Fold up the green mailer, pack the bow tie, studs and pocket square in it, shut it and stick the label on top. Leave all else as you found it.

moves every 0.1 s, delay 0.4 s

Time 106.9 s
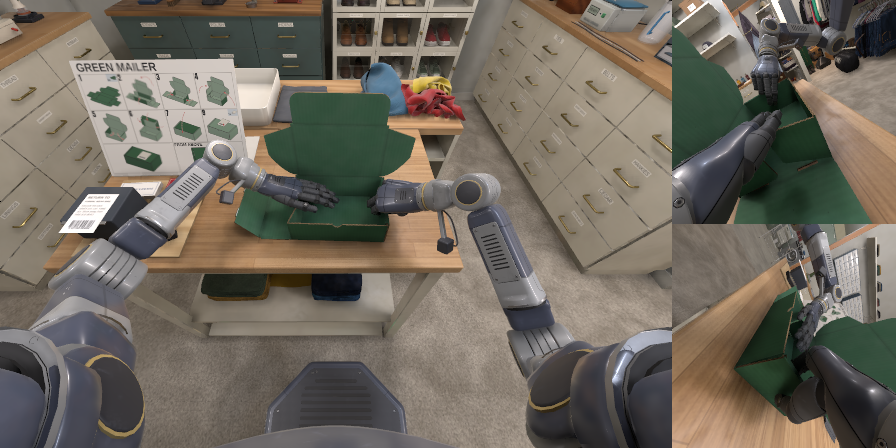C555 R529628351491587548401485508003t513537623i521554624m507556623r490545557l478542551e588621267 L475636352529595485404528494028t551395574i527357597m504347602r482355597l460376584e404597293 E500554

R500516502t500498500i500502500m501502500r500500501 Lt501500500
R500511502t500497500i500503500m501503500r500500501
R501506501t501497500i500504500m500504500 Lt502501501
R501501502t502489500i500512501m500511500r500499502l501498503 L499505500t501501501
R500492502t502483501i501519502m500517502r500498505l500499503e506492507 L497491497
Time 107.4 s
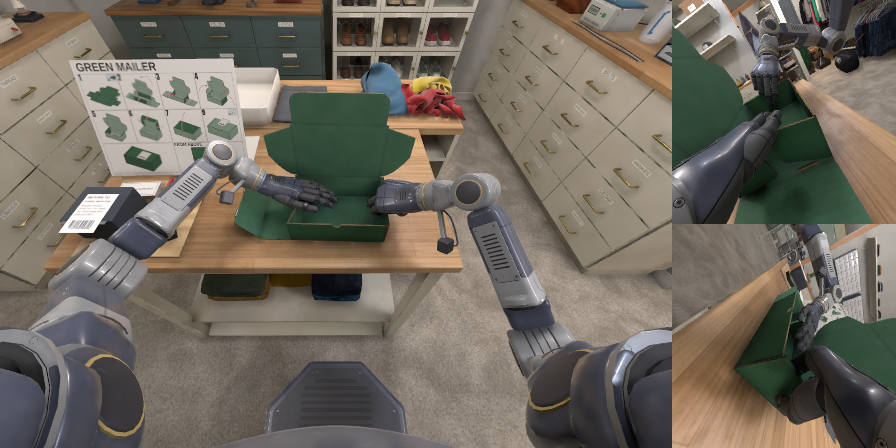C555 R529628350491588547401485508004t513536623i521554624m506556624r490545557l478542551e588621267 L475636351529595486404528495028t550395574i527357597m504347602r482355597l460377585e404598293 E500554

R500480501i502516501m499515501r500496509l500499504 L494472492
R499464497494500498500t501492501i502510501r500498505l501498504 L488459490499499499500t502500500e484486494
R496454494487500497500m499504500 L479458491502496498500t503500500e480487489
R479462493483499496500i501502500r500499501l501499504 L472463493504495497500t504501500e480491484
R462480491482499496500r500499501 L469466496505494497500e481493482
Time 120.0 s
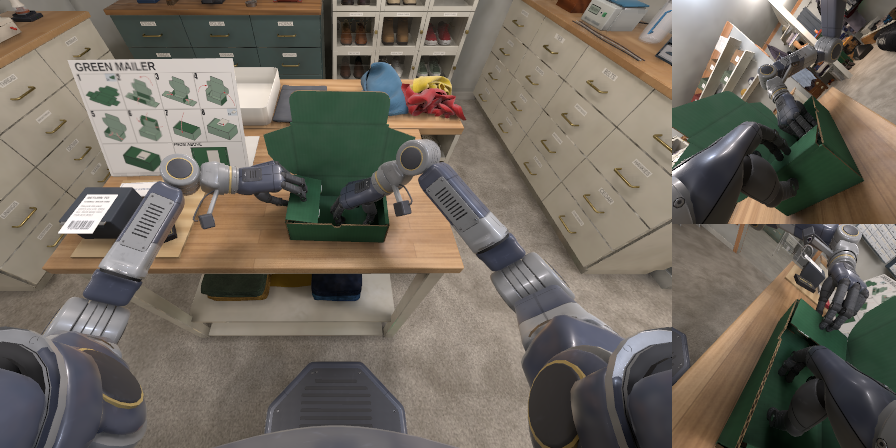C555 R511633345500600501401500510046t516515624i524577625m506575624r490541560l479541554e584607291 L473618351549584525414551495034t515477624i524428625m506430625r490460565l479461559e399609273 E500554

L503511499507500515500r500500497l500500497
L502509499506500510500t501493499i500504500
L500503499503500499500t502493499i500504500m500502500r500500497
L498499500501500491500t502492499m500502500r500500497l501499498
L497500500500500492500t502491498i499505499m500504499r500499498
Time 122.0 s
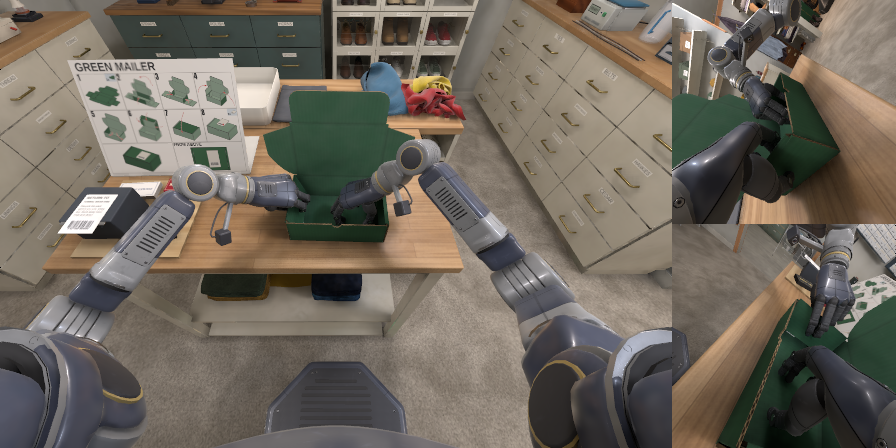C555 R511633345500600501401500510045t516516624i524578625m506574624r490542558l478541553e584607291 L472626351518588543402521498016t514466623i523435625m506435624r490459560l479460555e395606272 E500554

Rr500499501
Rt500505500 Lt506480492i498513496m499514494l500499499
Rt500506500l500500501 Lt506479491i498513495m499514493r500499499
Rt500507500
Rr500500499l500500499 Lt507478491i498514495m499515493l500500499
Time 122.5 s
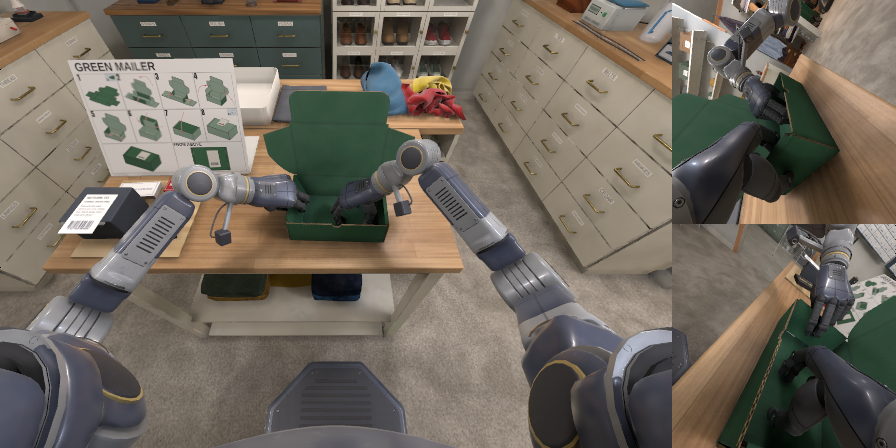C555 R511633345500600501401500510045t516516624i524578625m506574625r490542559l479541554e584607291 L472626351518588543402521498014t514465622i524436625m506436624r490459559l479460554e395606271 E500554

Rl500500499 Lt507477491m499516493r499500499
Rm500499500 Lt507476490i498514495m500514493
Rr500501499 L501505501t507478491i498513495m500513494r500499498l500500499
L501508501t507484494i498510496m500511495l500499499
L501511500499501501500t506488496i499508497m499509496
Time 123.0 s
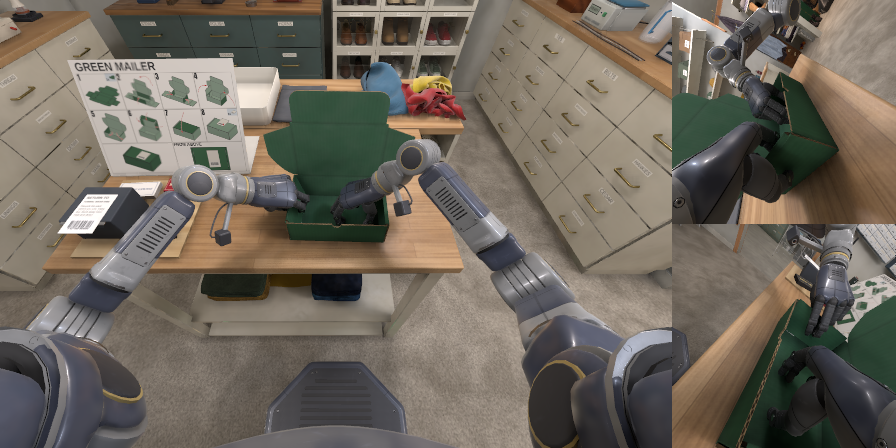C555 R511633345500600501401500510046t516515624i524578625m506575624r490541560l478540555e584607291 L472626351518588543402521498013t514464622i524437624m506437624r490458558l478459553e395606271 E500554

L501514501499501502500t506492498i499506498m500508497e500500500
Rt500506500m500501501 L501516501499500503500t503491497i500504499m500505498
Rr500500501 L500518501498500503500t503492498m500504499
Rm500501500 L500518500t502493498i500502499
Rt500505500r500499501l501500501 Li500502500m500503500
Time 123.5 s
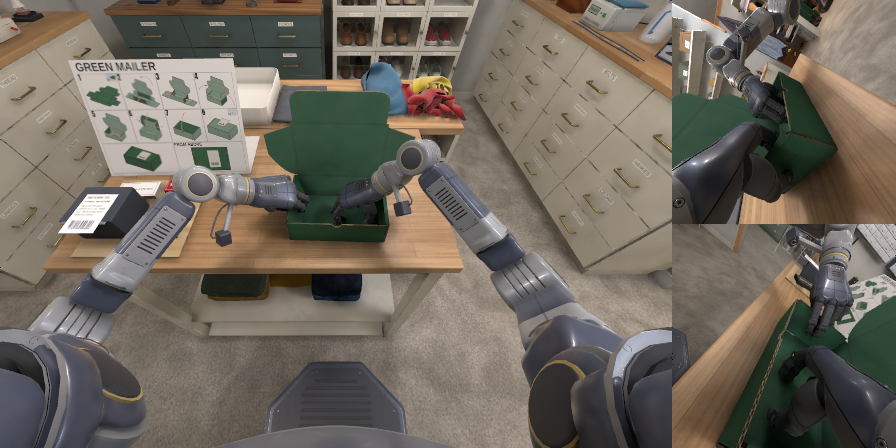C555 R511633346500600501401500510045t515515624i524578625m506574624r490542559l478540554e584607292 L472627351518588543402521498012t513464622i523437624m506437624r490457556l478458551e395606272 E500554

Ri500498500r500499501 Lt502494499i500501500
Lm500502499
Rt501506500i500497500 Lt502492499i500503500m500504499
hold
Rt501508500i500496501m500499500r500501499l500500499
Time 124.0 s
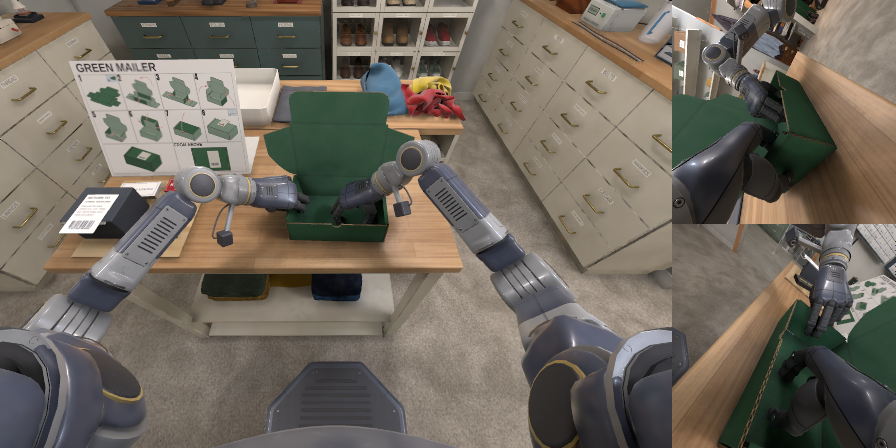C555 R511634346500600501401500511045t515516624i524578625m506575625r490542559l478540554e584608292 L472627352516588545402519498012t514465622i523439624m506438623r490456556l478458551e394605272 E500554

Rr499501498
Rl500501498
Rt501507500
R501517500t501506500i500497500m500501500 Lt503493498
Rt501505500l500499501 L501519501497500501500
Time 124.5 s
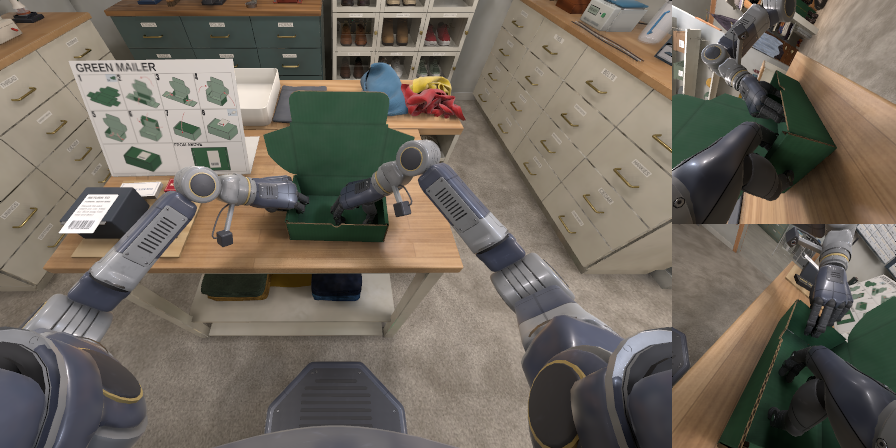C555 R511634346500600501401500510046t515516624i523578625m506575625r490541560l479540554e584607292 L472627352516588544402518498010t514465623i523441624m506440624r490456556l478458551e394605273 E500554

Rt501504500i500498500r500499502 L502521501497500502500t503494498i500499500m500501500
Rt501503500m500501500l501499502 L501524501497501503500
Rr500499503l501499502 L500526501497501503500
Rt501504500l501500502
Rt501506500i501497500m500499500 L500526500t502494499
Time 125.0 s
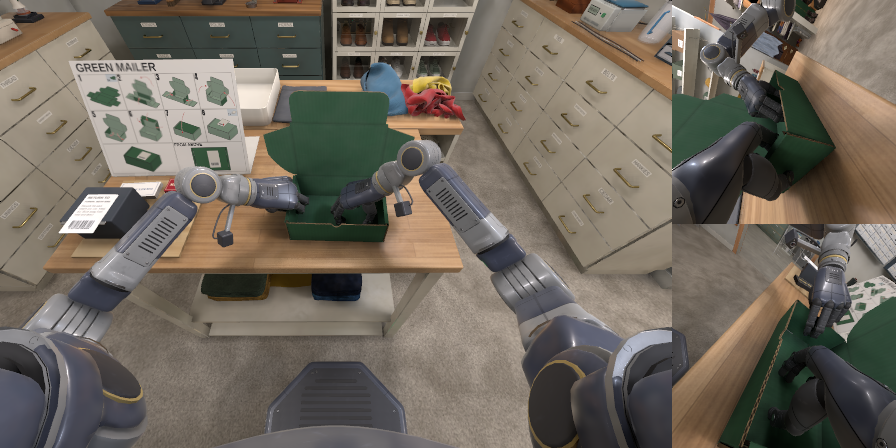C555 R511633346499600501401499510045t515516624i523578625m506575625r490542558l478541553e584608292 L472628352515588545402518498009t513465623i523441624m506441624r490456556l478458551e394605273 E500554

Rt501508500i501496500m500498500r500501499l500501499
Rr500501498l500501498
Rr500501497
Rt501506500l501500498 Lt502494498
Rt501504500i500497500m500502500r500500499l501500499 Lt502491497i500501499m500502499
Rt501503500r500500501l501500501 L499520500496501500500t503480492i499507498m499507497r499502502l501501501
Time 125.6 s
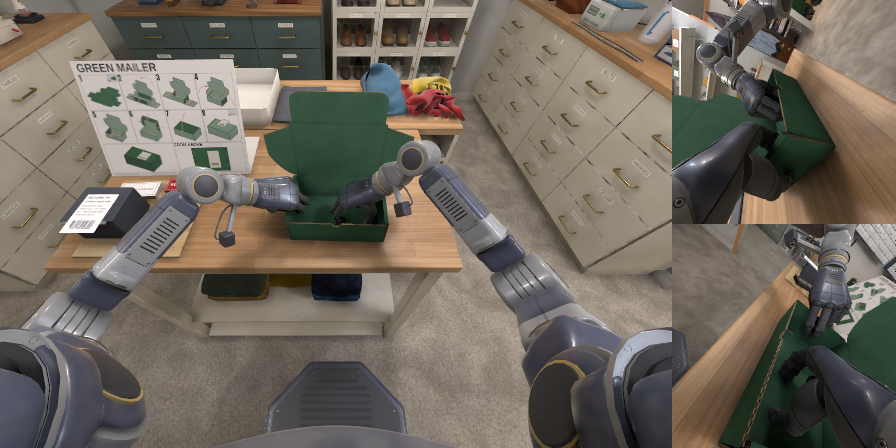C555 R511634346499600501401499511045t514516624i523578625m506574625r490541561l478540555e584608292 L472628352513588546401516498010t514466623i523440624m506441624r490456556l478458551e394605273 E500554

Ri501498500r500499502l500499502 L499513500496501498500t505467484i498513495m499513493
Rt501504500r500499503l500499503 L499508501t506466482i498513494m499514492r500501501l501500500
Rt501507500i500496500m500499500r500500501l500499501 L500505501497500499500t506465481i498514494m499516492r500501500
Rt500508500m500498500r500501499l501501499 L500505501t507465481i498513495r500501499l500499499
Rr500501497l501501498
L500508501t507465481
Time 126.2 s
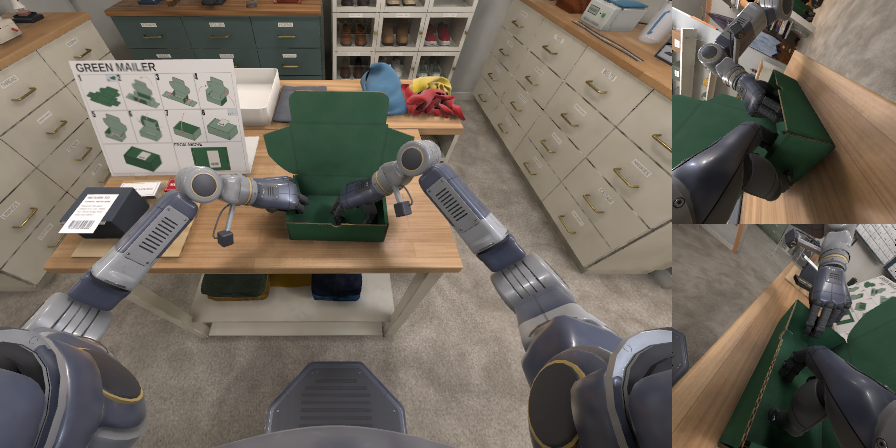C555 R511633346499600501401499510046t515516624i523578625m506576625r490542560l479541554e584608292 L471627352514588545401517499007t514464623i523443623m506441624r490456556l478459552e394605273 E500554

Rl500500498 L500512501
Rt500506500m500501500l500500499 L500516501498500501500t507464481
Ri500497500 L500519501498500502500
Rt501504500m500502500r500500501l500500501 L500522501497500502500
Rr500500502l500500502 L500524501497500502500e502503499
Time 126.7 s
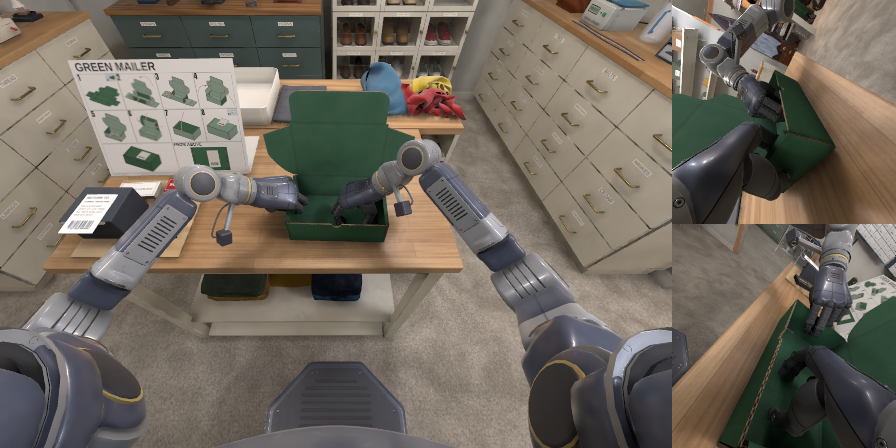C555 R511633345499600501401499510045t515516624i523578625m506574625r490542559l479541554e584607291 L471627351515589544402517499004t514463623i523446623m506444623r490456557l478458551e394605272 E500554

Rt501505500 L500526501
Rt501507500i500496500m500499500 L500526501
Rt501509500i500495500m500498500r500500499l501500499
Rt501510500m500497500r500501497l500501498
hold
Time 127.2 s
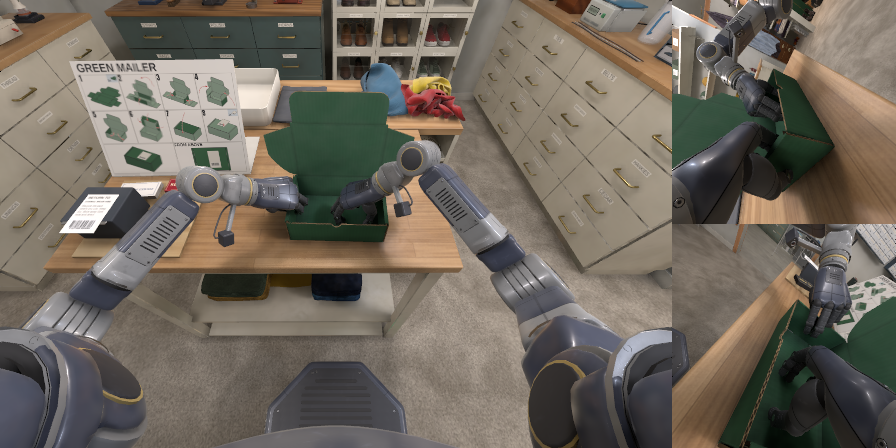C555 R511634346499600501401499510046t514516624i523578625m506576625r490542559l478541554e584608292 L471628352513588545401515498004t513463623i523446623m506444623r490456556l478458551e394605274 E500554

Rt501508500i501495500m499500500l500501498
Rt501505500i501496500m500502500l501500499 Lt506472487i498510495m499512494r500501499
Rt501503500i501497500r500499501l501499501 L500523501t502489496i499504498m500505498r500501500
Rm500502500r500499503l501499502 L500520501t500501500i500499500m500499500r500500501
Rt501502500i501498500l500499503 L500516501t500502500i500498500m500498500
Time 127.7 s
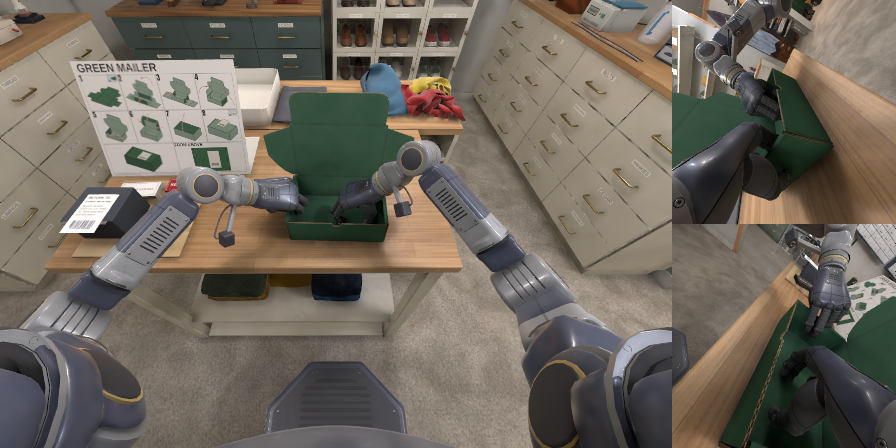C555 R511634346500600501401499511044t514517624i523578625m506574625r490542559l478541553e584608292 L471628352513589545401515498003t512462622i523445623m506443623r490456557l478458551e394605274 E500554

Rt501504500i500497500r500499503l500499503 L500511501t500503500i500497500m500497500
Rt501507500i500496500m500499500l500499501 L500506501t500503500i500496500m500496500
Rt501509500m500498500r500500499l500500499 L500501501t502510501i501490501m500491501r500503503l500500502
Ri500496500r500501497 L500491501r500505506l501502505
Rl501501498 L500479501t502506501i500494501m500496501r500503506l501503505
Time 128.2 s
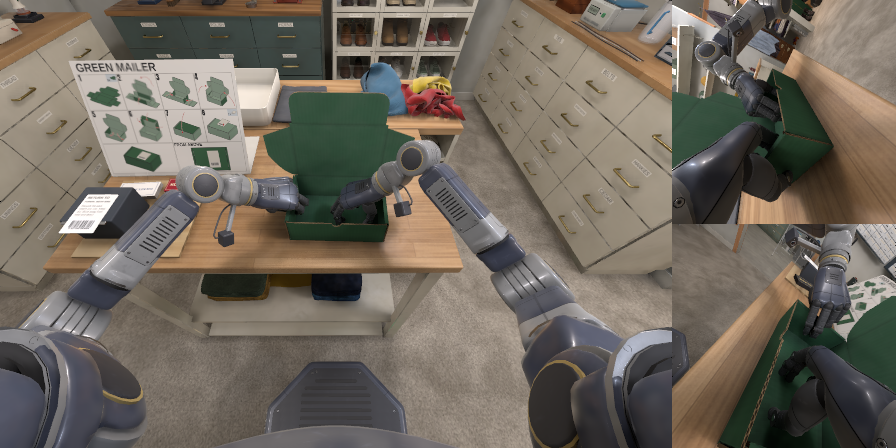C555 R511634346500600501401499510046t515516624i523578625m506576625r490542560l479540555e584608292 L471628351513589544401515498008t512465623i523443623m507441624r490455557l478458551e394604273 E500554

Rt500508500 L499465499i500498501m500499501r500500504l501502505e492480511
Rt500507500m500501500l500501499 L497454497t501500501r500500502l500500503e489474512
Rt500506500i500497500 L494455497498499498500r500500502l500500502e491477509
Rt500505500r499500501l500500501 L491462498495497496500l500500502
Rm500501500 L490472500492494493500r500500502
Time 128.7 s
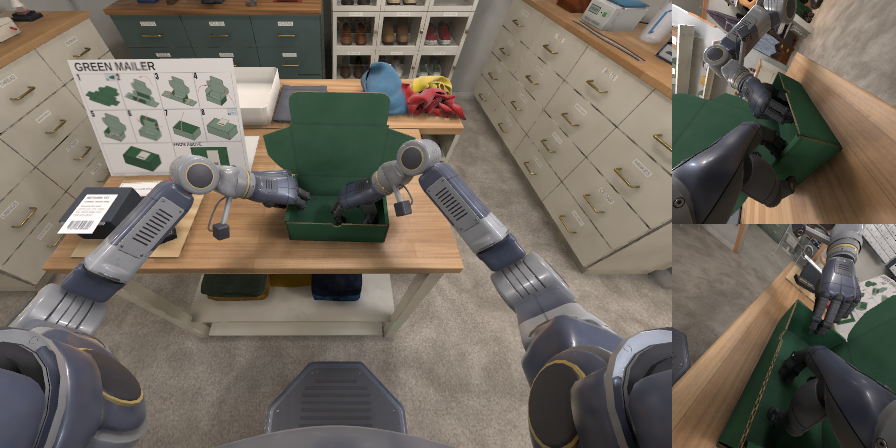C555 R511633345500600501401500510045t515516624i524578625m506574625r490542559l479540554e584607291 L471621351512590542401515498026t514474624i524433624m507433625r490459563l479460556e393602275 E500554

Rr500499502l501499502 L490480502489493490500
Rt500506500 L490483502488492489500r500501501
L490483502488492489500
Rt500507500r500500499l500500499 L490483503488492489500
L491483504487491489500e497497498
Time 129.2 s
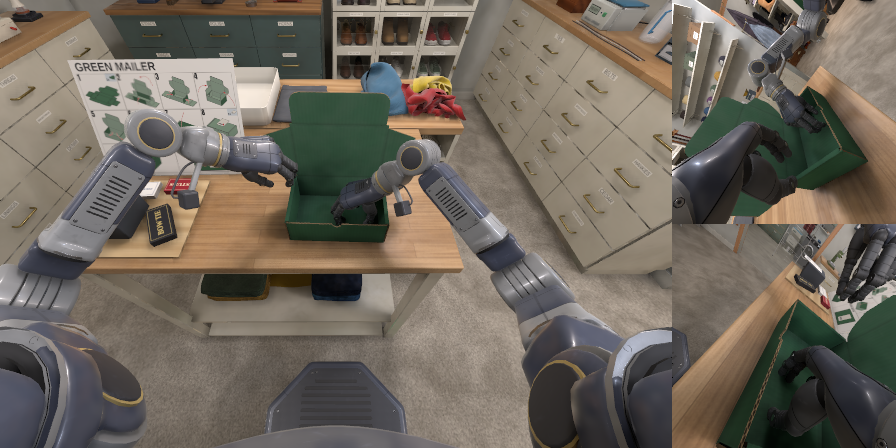C555 R511633345500600501401500510046t515515624i524578625m506575624r490542559l478541554e584607291 L467600349517592535403522490027t514474624i524433625m507433625r490459566l478460559e389591279 E500554

L493483504487491489500e497495499
Rr500501499 L494483505488492489500e498496500
L496483507488492488500e499497502
L498483508488492488500
L499483509488492489500
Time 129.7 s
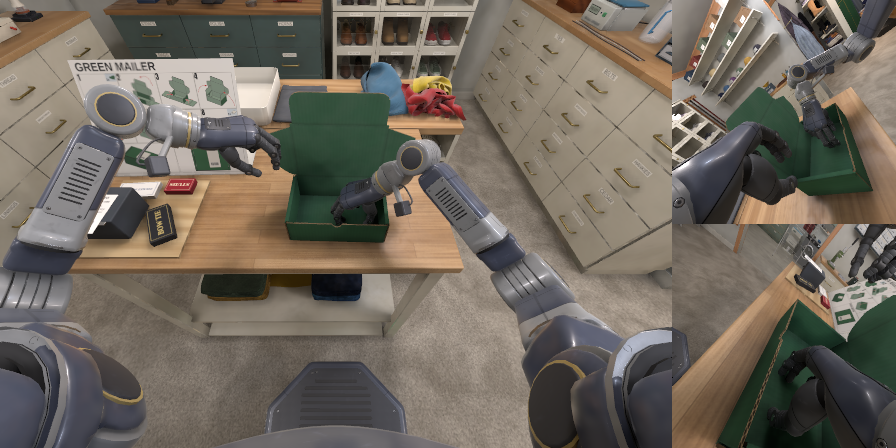C555 R511634345500600501401500510046t515515624i524577625m506575624r490541560l478540554e584607291 L462591349532593518412536470027t515474624i524433625m507433625r490460566l479460559e388590278 E500554

L500484510488492489500
L501484510488492489500
L501484510488492489500
L501485511488491489500
L502486511488491489500
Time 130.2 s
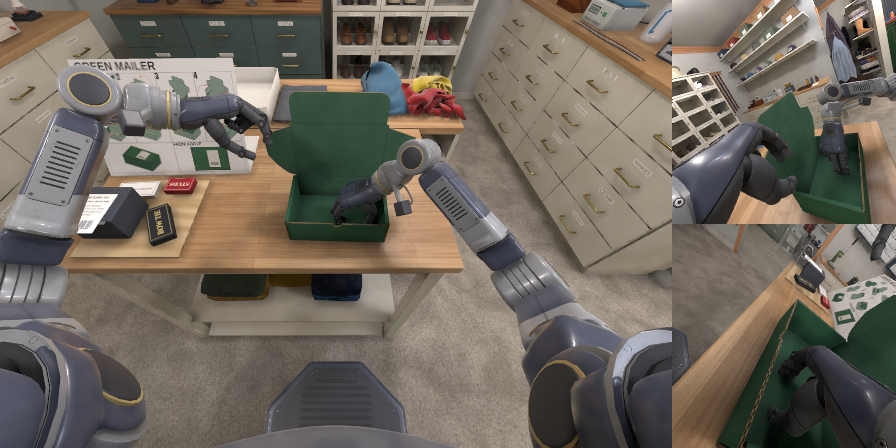C555 R511633345500600501401500510046t515515624i524578624m506575624r490542559l478540554e584607291 L461579353552585502429545445027t515474624i524433625m507433625r490460566l479460559e387587279 E500554

L503487512488492489500e500495503
L504488514488492489500
L505490515488492489500
L506492515488492489500
L506494517488491489500
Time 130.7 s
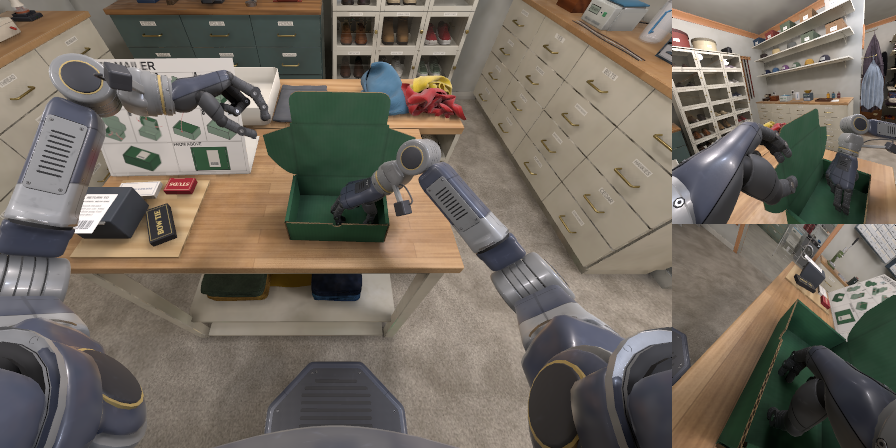C555 R511633345500600501401500510046t515515624i524577624m506575624r490542559l478540554e584607291 L462570358570571493449542425027t515474624i524433625m507433625r490460566l479460559e388586282 E500554

L507496517488491489500
L507497517488492489500
L507499517489492489500
L505500511493494493500
L502500504
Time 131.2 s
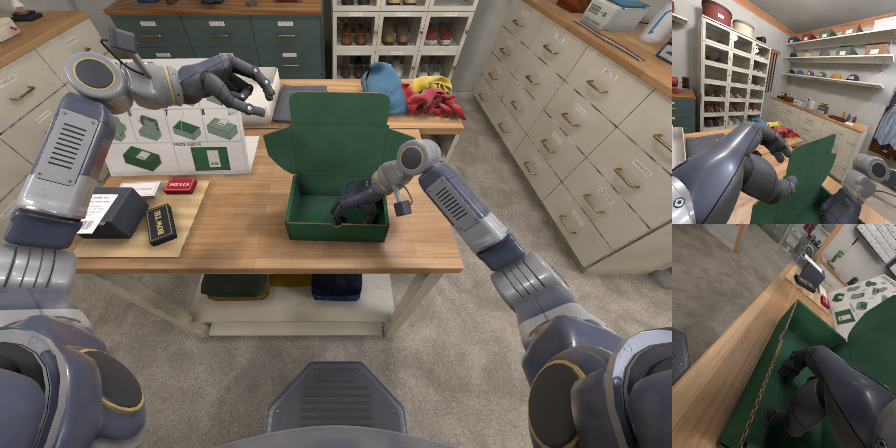C555 R511633345500600501401500510046t515515624i524577624m506575624r490542559l478540554e584607291 L464565366583555491469533411027t515474624i524433625m507433625r490460566l479460559e390585285 E500554

L501500501
Le498497499
hold
hold
hold
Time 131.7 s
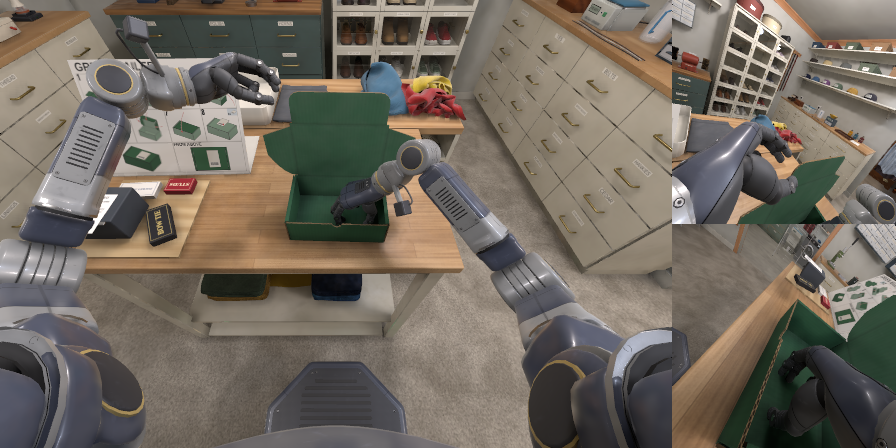C555 R511633345500600501401500510046t515515624i524577624m506575624r490542559l478540554e584607291 L467563372591540493483522404027t515474624i524433625m507433625r490460566l479460559e392586286 E500554

hold
hold
L501501500
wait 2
L510505500
L520510499
L523511499
L521509499
L518508499
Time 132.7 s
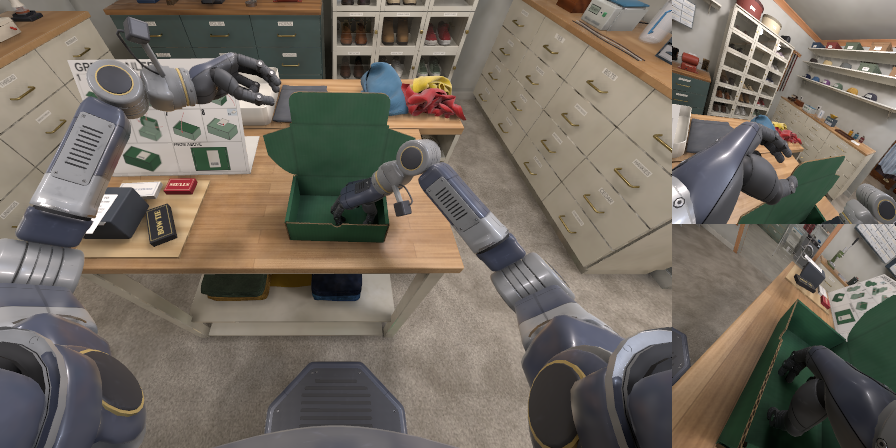C555 R511633345500600501401500510046t515515624i524577624m506575624r490542559l478540554e584607291 L467563372591540494483522404027t515474624i524433625m507433625r490460566l479460559e391585286 E500554

L514507499e502500502
L508504500
hold
hold
Lt500496500i500503500m500504500
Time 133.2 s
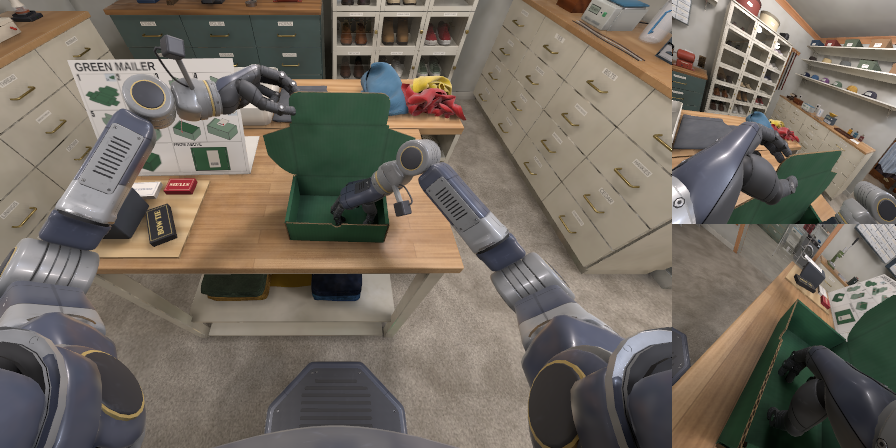C555 R511633345500600500401500510046t515515624i524578624m506575624r490542559l478540554e584607291 L478568371591540493483522404027t515474624i524433625m507433625r490460566l479460559e394588288 E500554

Lt500495500i500504500m500505500
Lt500495500i500504500m500505500
Lt500495500i500504500m500505500
Lt500495500i500504500m500505500
Li500504500m500505500
Lt500495500i500505500m500506500
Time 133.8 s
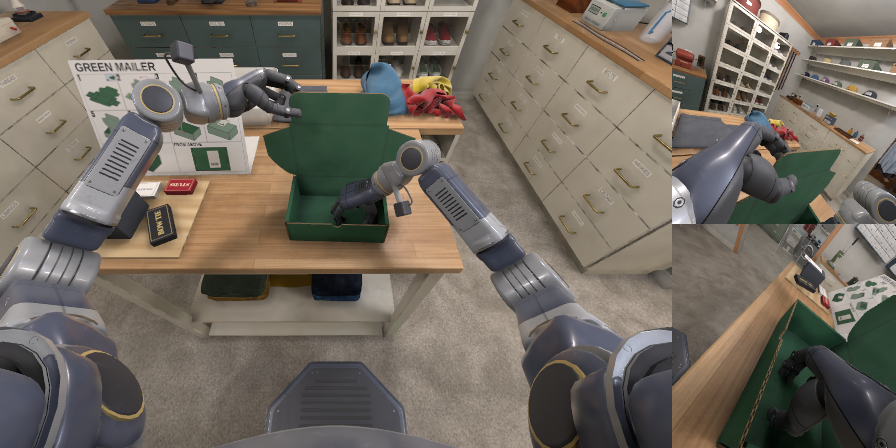C555 R511634345500600500401500510046t515515624i524578624m506575624r490542559l478540554e584607291 L480569371591540493483522404021t515471624i524435625m507436625r490460566l479460559e394588288 E500554

Lt500495500i500505500m500506500
Lt500495500i500505500m500506500
Lt500495500i500505500m500505500
L501501501t500499499i500501499m500501499
L501504505501502500500t502484494i498508497m499507496r500499498l500500499
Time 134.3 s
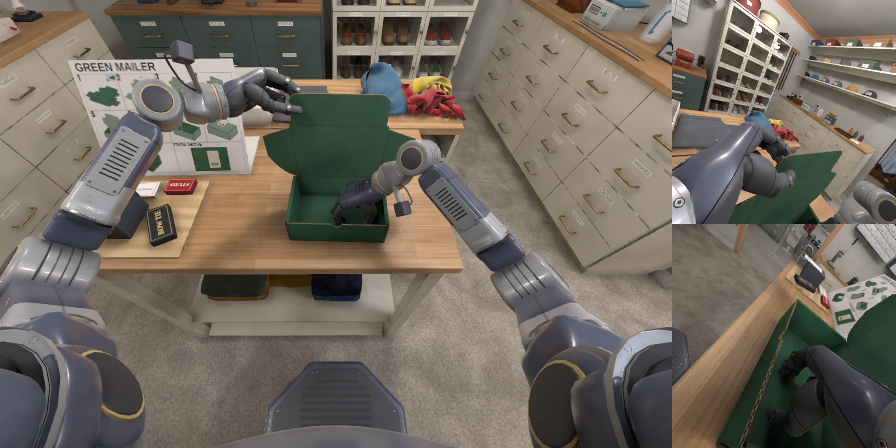C555 R511634345500600500401500510046t515515624i524578624m506575624r490542559l478540554e584607291 L480569371591540494483522404008t515465624i524440625m507443626r490460566l479460559e394588288 E500554

L501506508504504500500t504469484i496514493m498513491r500500497l500500497
L501506505509505499500t505461477i495520490m498518488l501500497
Rm500499500l500501499 L501505500514505499500t503463478m498517489r500500497
Rt500508500i499496500 L501504497516505499500i496521490r500500497l501499498
L501503496517506500500m498515491l500500498
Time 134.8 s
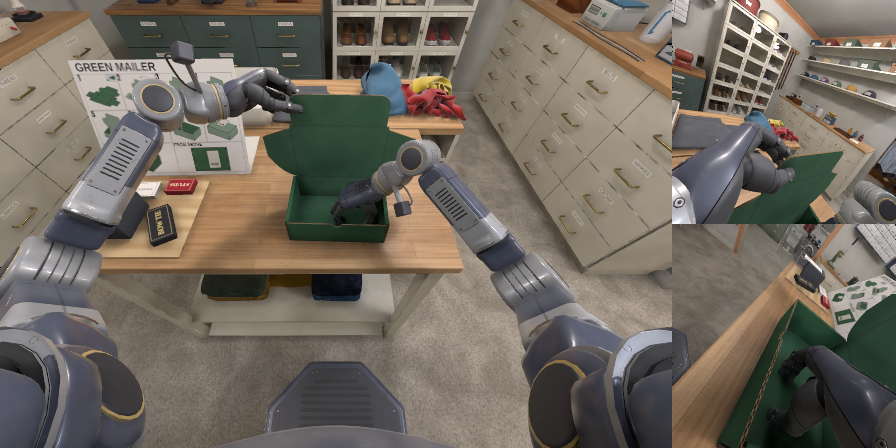C555 R511634345500600501401500510046t515515624i524578624m506575624r490542559l478540554e584607291 L480569371591541493483522404002t515462625i524444626m507448626r490460566l479460559e395589289 E500554

L501503494517505500500t499464479m499513492r500500497l500500498
L501504493517504500500t498465480i497523489l500500498e508516495
L501505492517504501500e507514494
Rt500507500 L501506491517503501500t496467480i498524488r500499497l500499498e509515494
Ri500497500m500501500l501500501 L502507491517503501500t494467480m498511493l500499498e509514495
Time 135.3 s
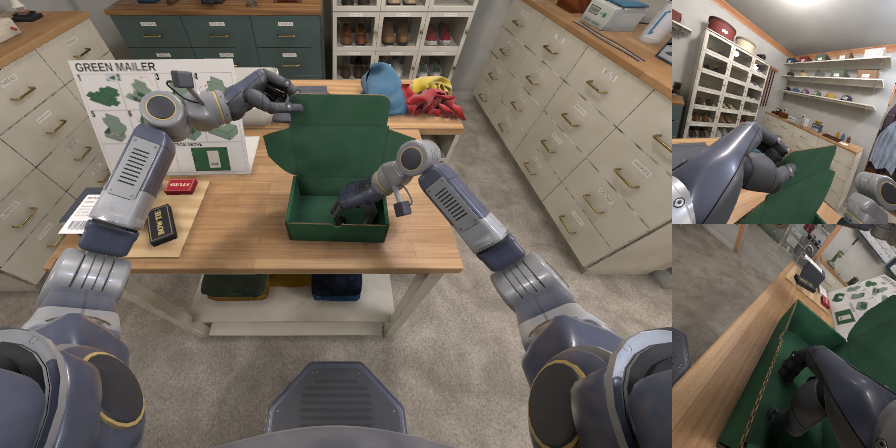C555 R511634345500600501401500510045t515515624i524578624m506574624r490542559l478541553e584607291 L480571372591541494474546415000t520457623i522443625m505452623r490460561l479460555e401598289 E500554

L502508492518504502500
Rt500506500 L502509494518504503500t491467480m499509495r500499499l500499499
L502511495517504503500
Rt500508500i500496501m500499500 L503513495517504504500t489469481i495527487m499507496r499499499l500499499
Rl500500499 L503514495517504504500
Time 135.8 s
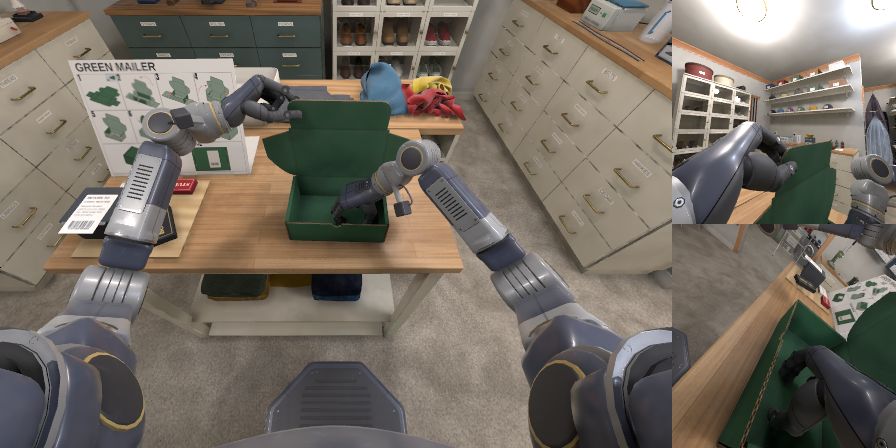C555 R511634345500600501401500510045t515516624i523578624m506574624r490542559l478541553e584607291 L479572367591541503470571436000t523456623i523442626m506454622r490459558l478459552e405606286 E500554

Rr500500499 L503517496517503503500t486471482i496526489m501506496r499499499
L503520496516501502500
Rt501506500i500497500m500501500 L503524497516499500500t496471481m501510493e510514489
Rt501505500i500498500r500500501l500499501 L503527499516498498500
Rt501504500m500502501r500499502l500499502 L503528501516497498500t495478485r500499500
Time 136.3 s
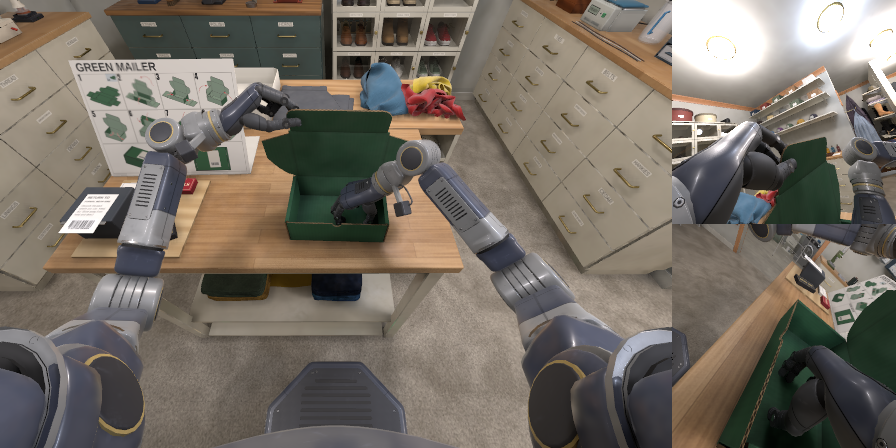C555 R511633346500600501401500510045t515515624i523577625m506574624r490542559l479541554e584607292 L479573363590542511464586465000t525453622i523439626m504457621r490458556l478458551e410611285 E500554

Rt501503500r500499503 L503526502515496498500t491485490
Rl501500502 L502527505515495499500t489489493
Rt501504500 L503528508515495499500
L503530511515494500500t486493496
Rt501505500i501497500m500499500 L503532514514493500500t491496499i499522492m499505497
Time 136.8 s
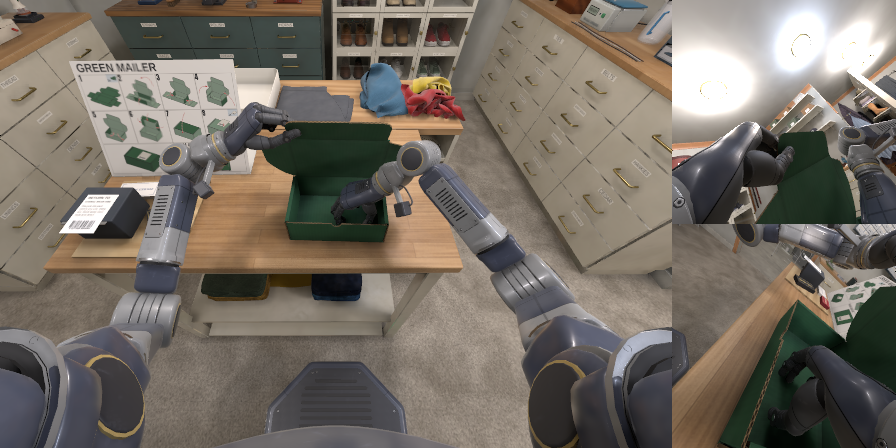C555 R511634346499600501401499510045t514516624i523578625m506575625r490542559l478540554e584608292 L479579360591531526469595494000t533437613i521436627m505458620r490458556l478458551e417618280 E500554

Rt501506500l500500499 L503526514508494500500t495501502i500508498m500500499
Rr499500499 L504522513t499504503i500501500m500497501
Lt499505503i500501500m501495502
Rt501506500 Lt498506502i500499499m501494502
Rm500501500 Lt497506502i500498499m500494501
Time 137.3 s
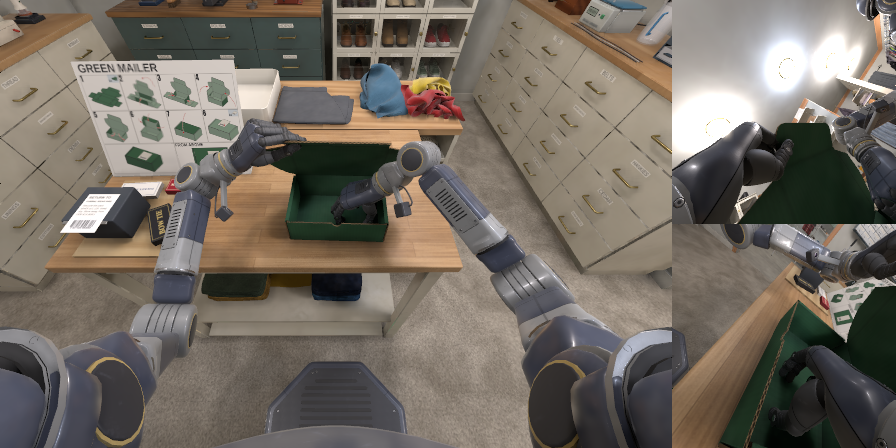C555 R511634347499600502401499511046t514516624i522578625m506576625r490541561l479540556e584608292 L479585361590517541472594522000t537430607i521435627m505461618r490457556l478458551e423623278 E500554

Rt500505500 Lt490528512i501493499m500485503r500502503l501502503
Ri500498500 Lt485541515i502493499m500483504r500503504l501503504
Rr500500501l500500501 Lt475548514i504495499m501482505r500502506l500502504
Rt500506500 Lt474544508m501488503r500501503
L500500502t473533503i504499499r500500502l500500502
